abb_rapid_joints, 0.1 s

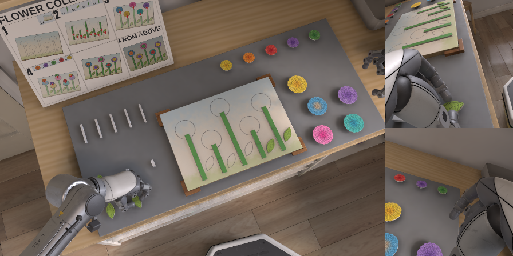R joints 61 99 -54 107 -83 52 -142, 568 -368 160, 2 28 -96, 100 -9 0, 40, tips 13 12 129, 16 89 130, 7 47 80, -11 44 72. L joints 54 98 -59 130 128 -50 -31, 423 308 28, -26 -11 -96, -39 92 0, 6, tips 17 -34 123, 18 -64 124, 7 -47 79, -11 -43 70. Torso joints 575. Base. Camera 250 194 1089, 31 -7 -95, -24 -97 0
T_ROB_R: MoveAbsJ [61.5,99.2,-53.8,106.9,-83.4,52.2,-142.0], vmax, fine, tool0;
T_ROB_R: g_MoveTo 39.6;
T_ROB_R: Set_thumb [12.8,12.4,128.9];
T_ROB_R: Set_index [16.5,89.2,130.4];
T_ROB_R: Set_middle [6.6,47.1,80.4];
T_ROB_R: Set_ring [-11.0,43.5,71.6];
T_ROB_L: MoveAbsJ [53.9,98.1,-59.0,130.2,128.2,-50.0,-31.0], vmax, fine, tool0;
T_ROB_L: g_MoveTo 5.6;
T_ROB_L: Set_thumb [16.9,-34.0,122.7];
T_ROB_L: Set_index [18.5,-64.4,124.1];
T_ROB_L: Set_middle [6.8,-47.0,79.3];
T_ROB_L: Set_ring [-10.8,-43.3,70.4];
Set_torso [575.0];
Set_base [0.0,0.0,0.0];

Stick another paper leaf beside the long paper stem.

T_ROB_R: g_MoveTo 40.2;
T_ROB_R: Set_thumb [12.6,11.6,128.5];
T_ROB_R: Set_index [15.6,89.1,130.0];
T_ROB_R: Set_middle [6.6,46.9,80.8];
T_ROB_R: Set_ring [-10.9,43.5,71.9];
T_ROB_L: MoveAbsJ [54.2,98.2,-58.7,130.2,128.5,-50.3,-30.7], vmax, fine, tool0;
T_ROB_L: g_MoveTo 0.0;
T_ROB_L: Set_thumb [17.4,-38.2,121.6];
T_ROB_L: Set_index [18.4,-63.0,123.3];
T_ROB_L: Set_middle [6.7,-47.0,77.2];
T_ROB_L: Set_ring [-10.8,-43.2,68.9];
Set_base [0.0,0.1,0.0];
